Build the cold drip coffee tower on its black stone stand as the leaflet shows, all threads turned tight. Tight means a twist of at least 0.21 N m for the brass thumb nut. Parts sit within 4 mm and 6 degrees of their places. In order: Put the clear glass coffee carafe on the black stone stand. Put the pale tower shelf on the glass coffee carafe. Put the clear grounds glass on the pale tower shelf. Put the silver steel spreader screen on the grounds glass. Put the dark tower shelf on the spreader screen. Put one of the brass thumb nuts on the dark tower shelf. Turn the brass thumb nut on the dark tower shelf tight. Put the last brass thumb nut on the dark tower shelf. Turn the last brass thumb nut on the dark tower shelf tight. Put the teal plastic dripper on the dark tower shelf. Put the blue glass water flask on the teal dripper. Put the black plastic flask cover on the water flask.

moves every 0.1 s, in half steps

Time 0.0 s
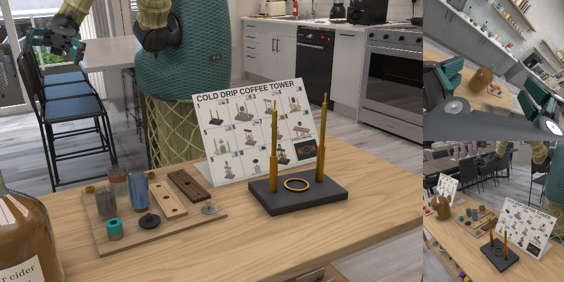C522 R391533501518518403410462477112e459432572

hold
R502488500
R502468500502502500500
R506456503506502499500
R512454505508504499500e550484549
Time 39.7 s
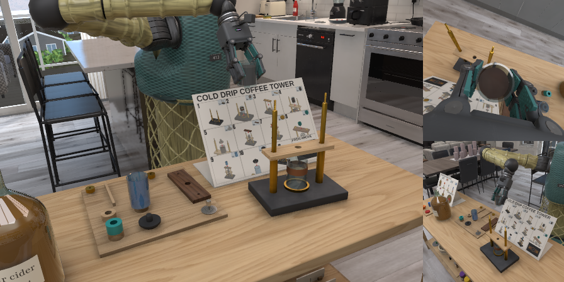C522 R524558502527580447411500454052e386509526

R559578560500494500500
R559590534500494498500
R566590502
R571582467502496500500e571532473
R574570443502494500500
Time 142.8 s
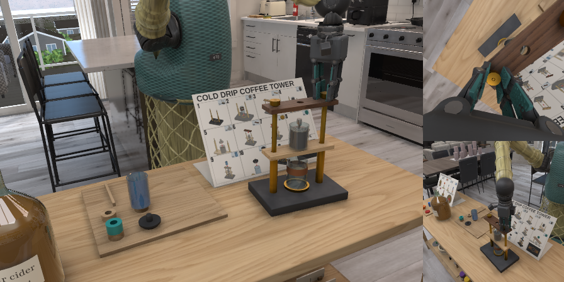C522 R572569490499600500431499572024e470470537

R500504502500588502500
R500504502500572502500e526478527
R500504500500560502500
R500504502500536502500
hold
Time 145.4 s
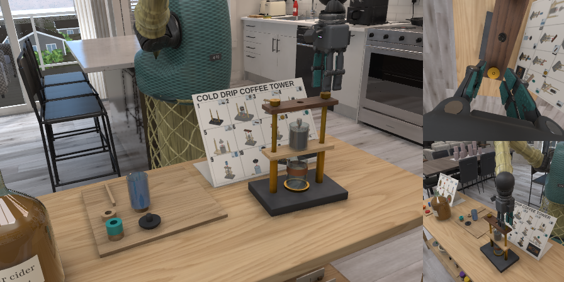C522 R572562490498600500475500597040e467470536

R500498502e466554459
Re470556461
Re473558463
R500500500e475560465
Re479564466
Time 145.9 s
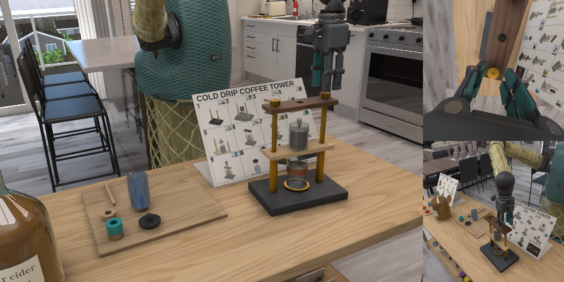C522 R573562491498600500475500597040e460485526

Re483566468
R500502500e487564473
R500502500e488566475
R500500500e492566477
Re495546485
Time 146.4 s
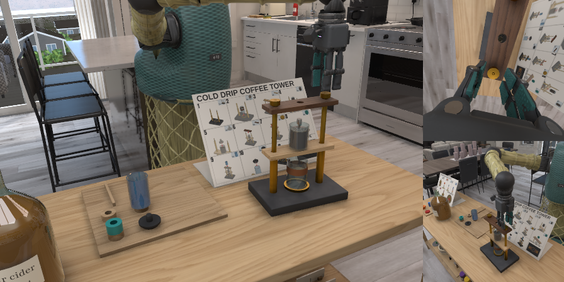C522 R572562491498600500474499597040e456503518

hold
hold
R482494496500498500500
R457490488500494502500
R426486477500488504500
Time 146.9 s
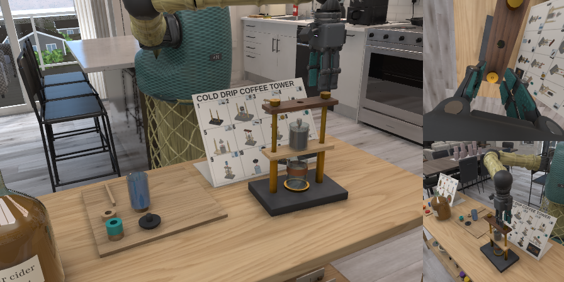C522 R568561489498600500473499596040e452504517

R406486471497480508500
R393486468495472510500
R383490465495468512500e410502497
R377498462493466513500
R377506462493462513503
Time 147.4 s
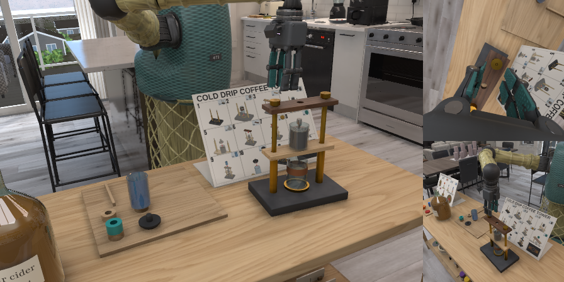C522 R539559480490599494449500586040e428503517

R379510462491460513500
R379512462489458515506e401512511
R379518462487458515500e398518514
R381524463487456513504e394522520
R381526463485456511500e389526526
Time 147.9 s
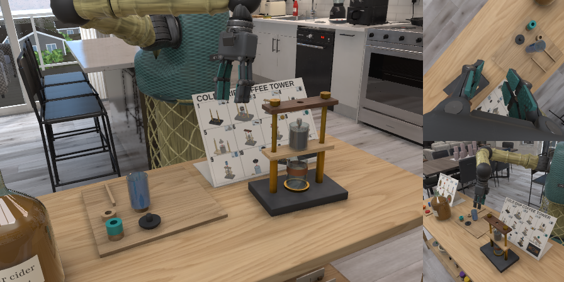C522 R506563470484596479420500560050e401507521

R383526463483456510503e387532531
R385530463483456508500
R387536463483456508503
R387540465481456506500
R387544465482456504500
